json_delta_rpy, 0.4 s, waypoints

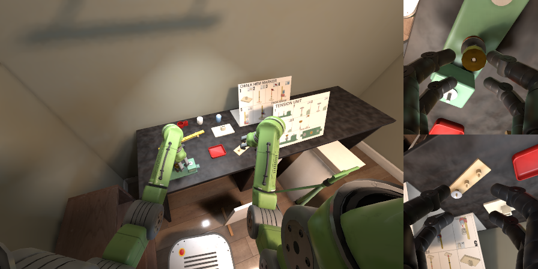R 502 -320 187, 38 -10 -92, 26 96 0, 44, tips 18 -30 147, 18 30 146, -18 30 146, -18 -30 146. L 506 55 80, 0 0 -100, 80 60 0, 34, tips 18 25 146, 18 -25 147, -18 -25 147, -18 25 147. Base. Head -8 50. Camera 109 -12 789, 64 -9 -77, -14 -99 0

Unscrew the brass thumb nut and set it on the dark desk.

{"right": {"position": {"x": 0.1, "y": 0.0, "z": 0.0}, "thumb": {"thumb_x": 0.0, "thumb_y": -0.5, "thumb_z": 0.0}, "index": {"index_x": 0.0, "index_y": -0.4, "index_z": 0.5}, "middle": {"middle_x": 0.0, "middle_y": -0.3, "middle_z": 0.5}, "ring": {"ring_x": 0.0, "ring_y": 0.3, "ring_z": 0.5}}, "left": {"position": {"x": -14.0, "y": -3.4, "z": -0.2}, "rotation": {"roll": 0.1, "pitch": 0.1, "yaw": -53.4}, "thumb": {"thumb_x": 0.0, "thumb_y": 0.1, "thumb_z": 0.0}, "index": {"index_x": 0.0, "index_y": 0.1, "index_z": 0.1}, "middle": {"middle_x": 0.0, "middle_y": -0.1, "middle_z": 0.1}, "ring": {"ring_x": 0.0, "ring_y": 0.1, "ring_z": 0.1}}, "base": {"forward": -0.1, "left": -0.1, "turn_left": 0.0}}
